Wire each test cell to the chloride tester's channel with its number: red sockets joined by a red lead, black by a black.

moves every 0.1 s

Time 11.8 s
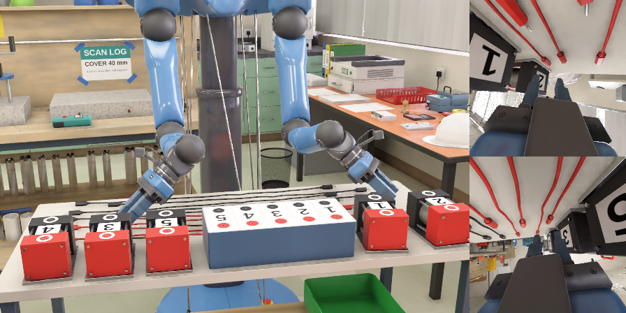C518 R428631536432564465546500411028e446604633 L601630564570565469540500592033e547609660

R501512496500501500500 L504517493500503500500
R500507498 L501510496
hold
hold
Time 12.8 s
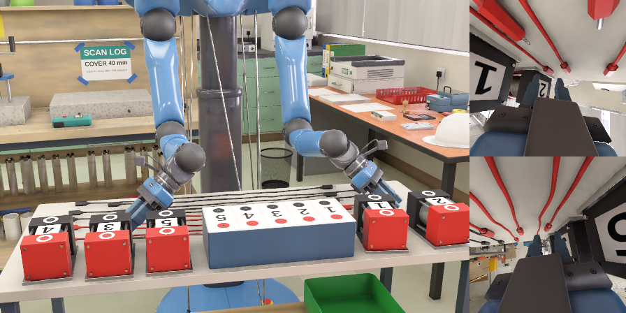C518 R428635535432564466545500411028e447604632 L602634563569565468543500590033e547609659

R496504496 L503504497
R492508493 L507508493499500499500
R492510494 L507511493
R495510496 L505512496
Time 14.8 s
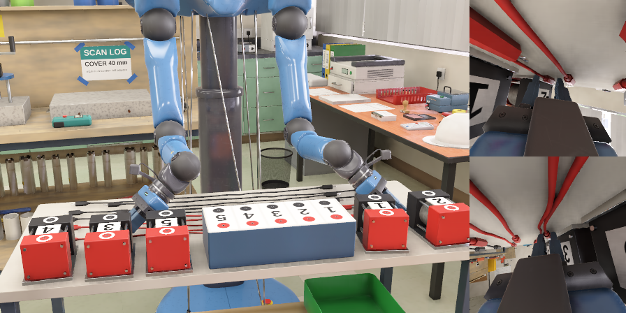C518 R425639533431564465545500411013e446603631 L605640560570563467543500590033e548608657

hold
hold
L499500499
L498500499
hold
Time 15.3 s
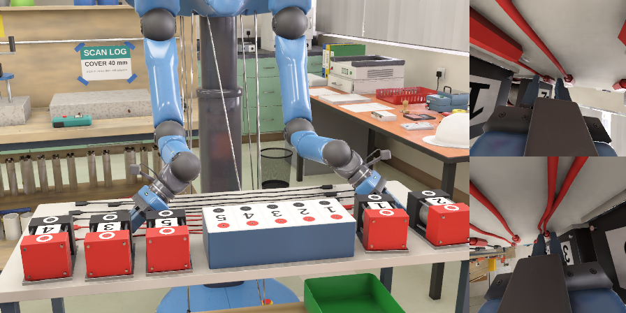C518 R425639533431564465545500411013e446603631 L605640560570564467543500590033e548608657

L499501499
hold
hold
L499501499501500500467
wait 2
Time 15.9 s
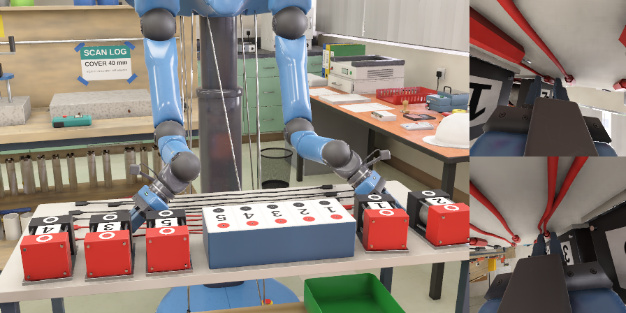C518 R424639533431564465545500411013e446603631 L604640560570564467543500590020e548608657

hold
L501501500
hold
R501497500500500499500 L500495500500499501500
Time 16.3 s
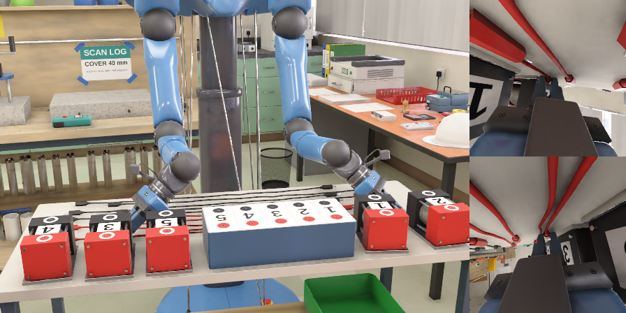C518 R425639533431564465545500411013e446603631 L604640560570564467543500591013e548608657

R501487501500501498500 L498485501499498502500
R502475502499503495500 L494473501498496505500
R504467503498506490500 L487466501496493510500
R507464503498508486500 L481463498495490513500
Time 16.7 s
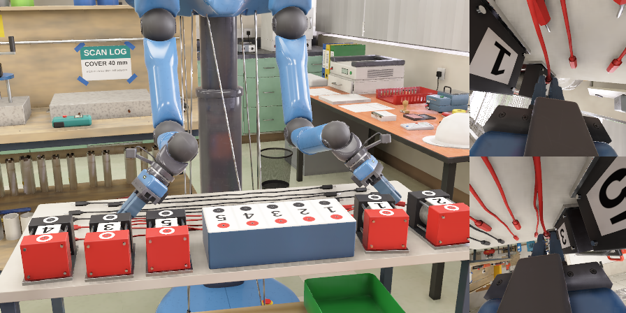C518 R426628534437571468539493408013e446602630 L600628560565570470534508594013e548607655

R508465501498509485500 L477465495495489514500
R508469498498509486500 L473469492495489514500
R509471496498509486500 L469471490495490515500
R510473495498509485500 L465472488495490515500
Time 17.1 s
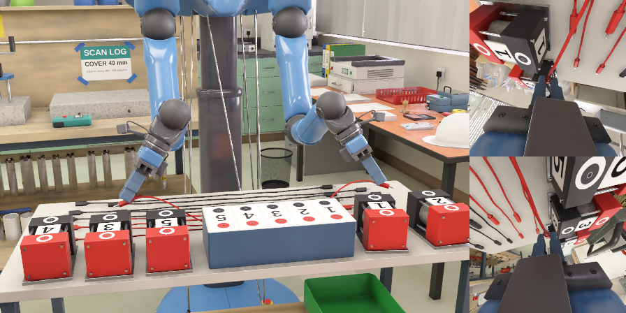C518 R430614532450582472524482404013e446598622 L587614557552581474516521596013e548603645

R511474494497509485500 L462474487495489514500
R511476493495508485500 L459477485494489514500
R512479492495507485500 L457479482493490515500
R512482491495507485500 L455481481493491515500
